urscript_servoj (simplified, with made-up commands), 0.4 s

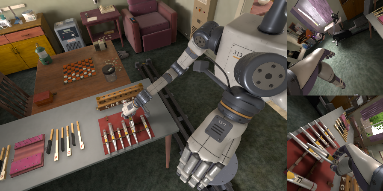R joints -9 29 2 101 -4 -65 27, 446 -460 903, -10 -29 -95, 93 -37 2, 19, tips 15 31 124, 23 65 125, 6 65 125, -10 42 57, -22 41 51. L joints 105 30 -72 97 72 -98 63, 572 88 1416, 0 0 -100, -100 0 0, 96, tips 15 12 123, 21 -106 124, 4 -106 125, -13 -107 122, -28 -104 102. Torso joints 897. Base. Camera 748 147 1816, -40 -55 -74, -74 67 -10
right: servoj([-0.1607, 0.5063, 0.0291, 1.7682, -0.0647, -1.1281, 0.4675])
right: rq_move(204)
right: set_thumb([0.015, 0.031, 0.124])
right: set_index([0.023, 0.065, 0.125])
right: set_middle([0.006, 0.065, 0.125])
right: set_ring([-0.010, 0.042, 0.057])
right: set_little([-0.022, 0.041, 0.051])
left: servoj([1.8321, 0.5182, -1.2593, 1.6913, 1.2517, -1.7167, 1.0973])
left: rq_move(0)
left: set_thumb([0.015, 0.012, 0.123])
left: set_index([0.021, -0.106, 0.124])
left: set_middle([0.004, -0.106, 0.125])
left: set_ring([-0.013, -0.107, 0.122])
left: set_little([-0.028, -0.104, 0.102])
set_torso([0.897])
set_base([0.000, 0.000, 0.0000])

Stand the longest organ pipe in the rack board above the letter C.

right: servoj([-0.0482, 0.5983, -0.0601, 1.6921, -0.2486, -1.2457, 0.3948])
right: rq_move(243)
right: set_thumb([0.017, 0.052, 0.117])
right: set_index([0.022, 0.054, 0.122])
right: set_middle([0.006, 0.054, 0.121])
right: set_ring([-0.011, 0.042, 0.056])
right: set_little([-0.021, 0.041, 0.051])
left: servoj([1.8307, 0.5189, -1.2598, 1.6922, 1.2510, -1.7156, 1.0976])
